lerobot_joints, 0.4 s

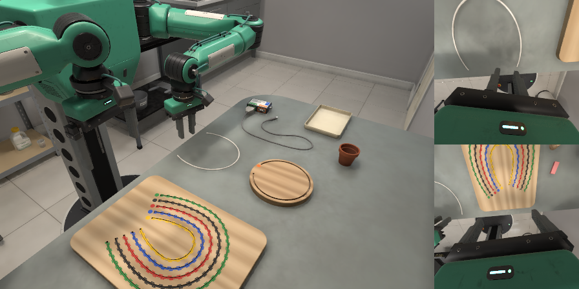R joints 105 61 -90 124 -77 97 -116, 457 -269 232, 0 0 -100, 0 -100 0, 110. L joints 85 24 -92 120 85 -89 77, 423 24 85, -1 1 -100, -33 -94 0, 30. Torso joints 578. Base. Camera 859 -543 563, -40 70 -60, 87 50 0
{"right_j1.pos": 104.8, "right_j2.pos": 60.9, "right_j3.pos": -89.6, "right_j4.pos": 124.0, "right_j5.pos": -76.5, "right_j6.pos": 97.0, "right_j7.pos": -115.9, "right_grip.pos": 100, "left_j1.pos": 85.4, "left_j2.pos": 23.8, "left_j3.pos": -92.4, "left_j4.pos": 120.1, "left_j5.pos": 84.5, "left_j6.pos": -88.7, "left_j7.pos": 77.1, "left_grip.pos": 27, "t1.pos": 578.2, "forward.pos": 0.0, "left.pos": 0.0, "turn_left.pos": 0.0}

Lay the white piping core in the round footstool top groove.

{"right_j1.pos": 105.3, "right_j2.pos": 60.7, "right_j3.pos": -89.3, "right_j4.pos": 123.8, "right_j5.pos": -76.0, "right_j6.pos": 97.4, "right_j7.pos": -115.9, "right_grip.pos": 100, "left_j1.pos": 82.6, "left_j2.pos": 19.5, "left_j3.pos": -96.9, "left_j4.pos": 121.0, "left_j5.pos": 79.4, "left_j6.pos": -85.6, "left_j7.pos": 79.2, "left_grip.pos": 27, "t1.pos": 573.5, "forward.pos": 0.0, "left.pos": 0.0, "turn_left.pos": 0.0}
